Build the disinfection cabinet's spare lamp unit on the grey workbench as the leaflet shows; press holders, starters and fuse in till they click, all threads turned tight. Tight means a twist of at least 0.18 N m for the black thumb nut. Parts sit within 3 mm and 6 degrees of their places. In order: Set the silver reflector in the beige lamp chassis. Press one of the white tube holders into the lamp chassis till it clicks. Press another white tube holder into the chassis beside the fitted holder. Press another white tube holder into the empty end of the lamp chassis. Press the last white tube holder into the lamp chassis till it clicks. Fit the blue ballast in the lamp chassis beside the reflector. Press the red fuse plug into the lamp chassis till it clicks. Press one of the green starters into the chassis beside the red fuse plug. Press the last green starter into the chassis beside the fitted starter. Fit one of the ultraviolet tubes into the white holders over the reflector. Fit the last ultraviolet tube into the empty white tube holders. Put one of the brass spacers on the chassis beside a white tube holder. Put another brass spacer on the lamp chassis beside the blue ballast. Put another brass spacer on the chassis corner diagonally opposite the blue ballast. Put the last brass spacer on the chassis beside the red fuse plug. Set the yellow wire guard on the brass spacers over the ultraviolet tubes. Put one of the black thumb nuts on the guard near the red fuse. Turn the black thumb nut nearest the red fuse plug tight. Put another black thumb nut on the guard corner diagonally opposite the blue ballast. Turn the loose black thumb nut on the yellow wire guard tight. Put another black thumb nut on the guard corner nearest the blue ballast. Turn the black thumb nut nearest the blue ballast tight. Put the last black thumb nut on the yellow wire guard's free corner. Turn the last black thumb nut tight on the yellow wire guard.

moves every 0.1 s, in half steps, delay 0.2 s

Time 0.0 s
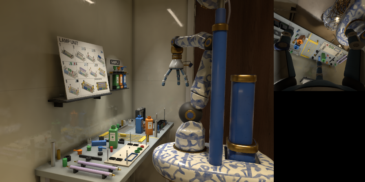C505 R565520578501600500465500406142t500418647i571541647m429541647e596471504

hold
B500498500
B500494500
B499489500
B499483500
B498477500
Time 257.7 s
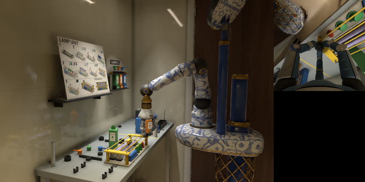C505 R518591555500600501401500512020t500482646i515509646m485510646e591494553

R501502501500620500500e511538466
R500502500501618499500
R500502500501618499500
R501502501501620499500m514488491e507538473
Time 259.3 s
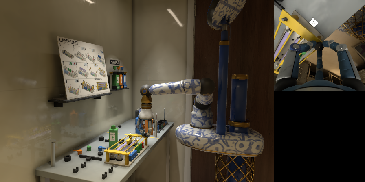C505 R518591555500600501599500488020t500482646i515509646m485509646e596521534

R499502501500502500500t500504499i495497498m504497498
R499502501500504500500t500499500i500501500m500501500
R499502501500494500500t500499500i501501500m499501500
R499504501500474500500t500498500i501501500m498500500
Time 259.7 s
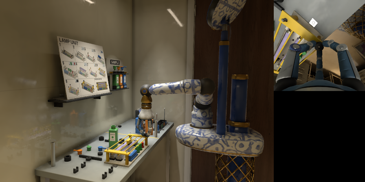C505 R518591555500600501599500486021t500481647i516509647m484510646e596521534

R500502500499436499500t500497500i502501500m498500500e497486506
R500502500499402499500t500494500i505502500m496502500
R500502500500386500500t500494500
R500502500500384500500t500494500e499468516
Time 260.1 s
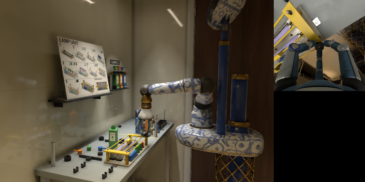C505 R518591555500600501599500516026t500479646i518511647m482511646e596520534

R500500500500384500500t500496501
R500498503499384501500t500500501m499500500e497468517
R501498501497386500500
R501500499500386500500
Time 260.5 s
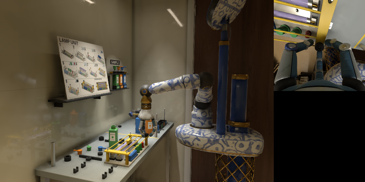C505 R518592555500600501553499585035t500473646i522513647m479513646e595513538

R500500497500384500500t500501500i501496499e494466523
R499500496500384500500i501493499
R497500494499384501500i504489500e493468527
R497500492497382500500i508487501
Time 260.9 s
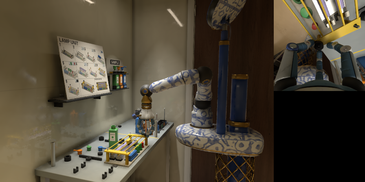C505 R518592556501600502474498597036t500475647i515524646m479512646e595506542

R500500500499384499500i505493501e490468530
R499500501500386500500i506494501
R500500500500386500500i504498501
R501498501500384500500i500502500e489468534
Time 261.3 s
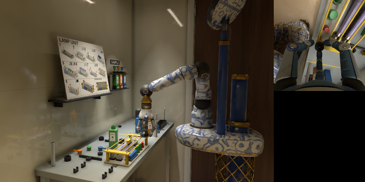C505 R518592555500600501411500545033t500475647i521510646m479512646e593499548

R501498501500384500500i498504500
R500498500497384500500m501501500e487474533
R497498497497384500500i499502500m503503500
R496498496500384500500m506508500
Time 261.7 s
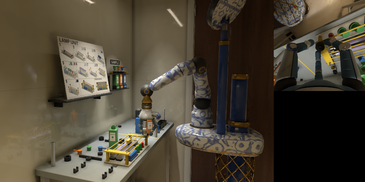C505 R518592555500600502407500464035t500475647i522511646m474508647e591492555

R497498494499386501500m507512501
R500500497500386500500m503506500e487482533
R501498501500384500500m500502500
R500498500500384500500m499500500e486488528
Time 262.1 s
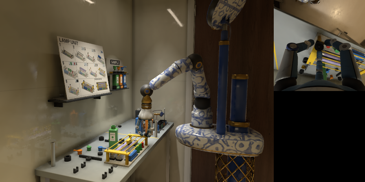C505 R518592555500600501464501407033t500475647i521513646m480513646e587487563

R500498500500386500500m499499500
R500500500500386500500
R500498500500386500500m499499500e486490528
R499498501500394500500
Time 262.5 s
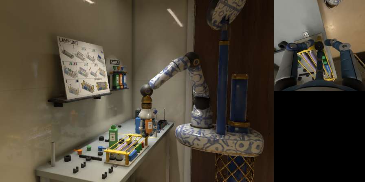C505 R518592555500600501546501411034t500475647i521513646m479513646e585484569

R500498500500432500500
hold
R501500501500496500500
hold
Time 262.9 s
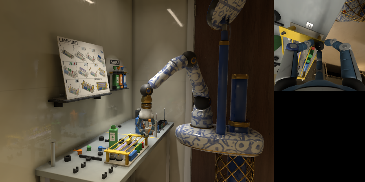C505 R518591555500600501589500454034t500475647i521513646m478513646e582482575

hold
R500500500t500503500i498499500m502499500
Rt500505500i496498500m504498500
Rt500506500
R500500500t500506500i496498500m504498500
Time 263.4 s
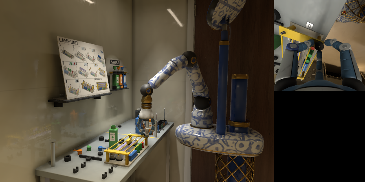C505 R518591555500600501589501454033t500476647i521512646m479512646e582482575

Rt500501500i496497500m504498500
Ri496497500m504498500
Rt500503499i499499500m501499500
Rt500511496i490495495m510494495
Rt500519491i481489488m519489488
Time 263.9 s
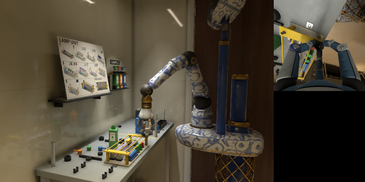C505 R518591555500600501589501454023t500480647i517509647m483510647e582482575

Rt500524487i474485482m526485482
R500500500499506499500t500522488
R500498500499544499500m524487484e507504487
R503498500500584500500
R503500500501604501500
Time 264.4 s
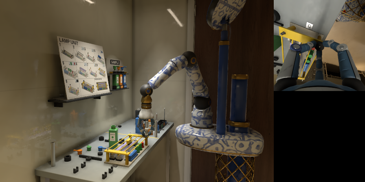C505 R518592555501600501587500450019t500483646i515509646m485508646e582482575

R501500499500606500500e514508472
R501500499500606500500
R501500499500608500500
R501500499500608500500e515516467
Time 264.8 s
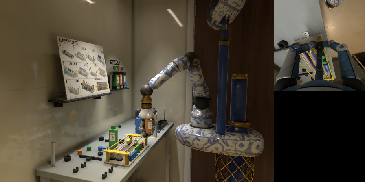C505 R518592555500600501531501405019t500483646i515509646m485508646e584484570

R501500499500606500500
R501500499500608500500
R501500499500608500500e514520466
R501500499500608500500
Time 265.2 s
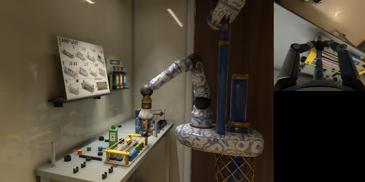C505 R518592555500600501454501411019t500483646i515509646m484508646e587487563

R500500497500608500500e514526463
R499502499500606500500
R499502499500606500500
R500500500500608500500i474491484m522482484e511530466
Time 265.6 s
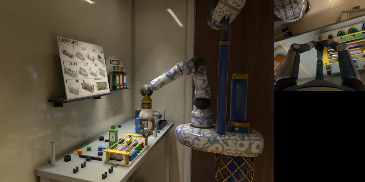C505 R518592555500600501405500469019t500483646i517507646m486511646e590491556

R500500500500608500500i473494484m519479485
R499500499501602499500i471496484m517478485
R499500501500594500500e507530473
R499500501501582501500i471496484m518477484
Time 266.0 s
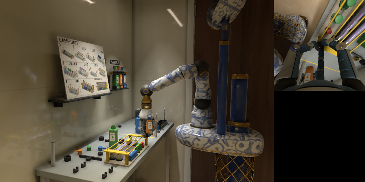C505 R518592555500600501410500544019t500484646i517503645m488514645e593497550

R501500501501570501500
R500502503500562500500t500518491i474498487m516478487
R500502503500556500500t500515493i477500489m513480489e501520484
R501500501501550499500t501517491i475499487m516478486
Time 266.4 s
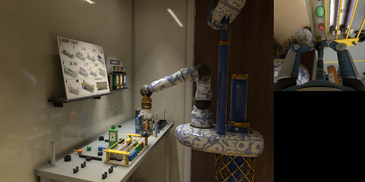C505 R518591555500600501448499586019t500484646i516505645m486512646e594502545

R501502501501544499500t501519490i472497485m519477484
R503502503500540500500t501520489i472496484m520476483
R503500503500536500500i471497484
R503502503500532500500
